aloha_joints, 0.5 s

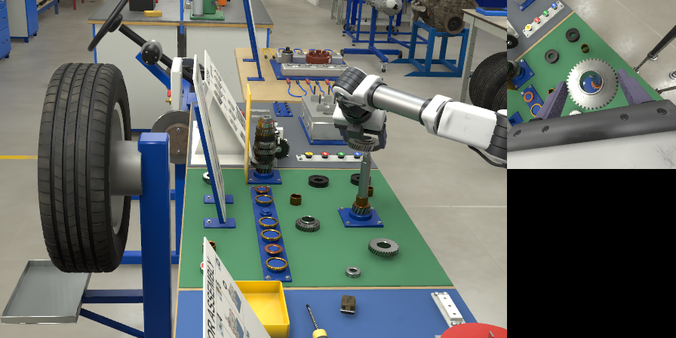R joints -54 101 85 109 39 74 70, 635 -143 231, -34 -58 -74, -87 50 1, 79. Torso joints 686. Base. Camera 1024 1284 748, -8 -92 -38, -100 7 4
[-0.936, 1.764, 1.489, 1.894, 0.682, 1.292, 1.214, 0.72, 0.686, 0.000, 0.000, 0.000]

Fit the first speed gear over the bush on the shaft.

[-0.892, 1.756, 1.513, 1.963, 0.716, 1.204, 1.156, 0.63, 0.686, 0.000, 0.000, 0.000]
